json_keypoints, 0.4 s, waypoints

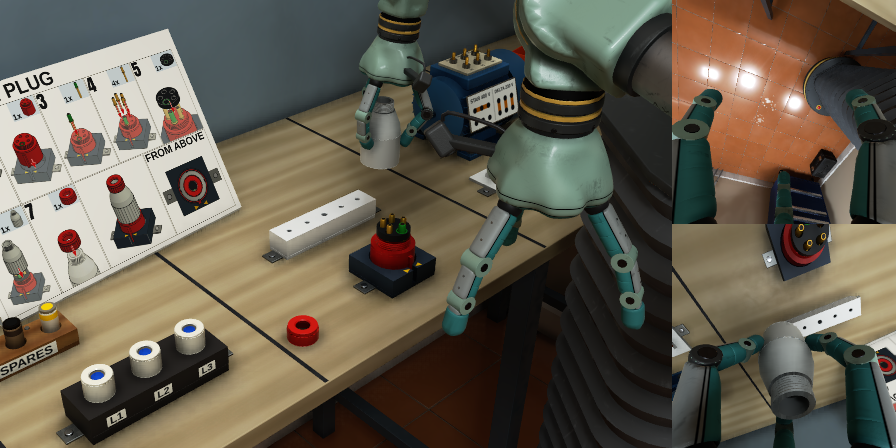R 448 -283 153, 11 5 -99, 98 -20 10, 53, tips 0 -34 146, 30 18 146, -29 17 146. L 402 315 305, 0 0 -100, 0 -100 0, 142, tips 0 82 147, 71 -41 147, -71 -41 147. Camera 613 891 729, -7 -85 -53, -100 7 2
{"right": {"points": [435.6, -288.9, 272.0, 413.1, -275.7, 149.4, 483.9, -290.3, 156.3], "thumb": [0.0, -33.6, 145.9], "index": [30.5, 17.8, 145.9], "middle": [-29.2, 17.4, 145.9]}, "left": {"points": [402.1, 315.3, 425.5, 401.9, 234.2, 305.5, 401.9, 396.3, 305.4], "thumb": [0.0, 82.0, 146.6], "index": [71.1, -41.0, 146.5], "middle": [-71.1, -41.0, 146.5]}}

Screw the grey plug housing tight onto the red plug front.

{"right": {"points": [437.1, -178.6, 274.3, 417.7, -174.0, 152.5, 473.8, -161.5, 157.7], "thumb": [0.0, -12.0, 137.9], "index": [4.3, 1.0, 133.9], "middle": [-2.4, 1.8, 133.3]}, "left": {"points": [402.0, 315.7, 425.5, 401.8, 234.4, 305.7, 401.8, 396.5, 305.4]}}
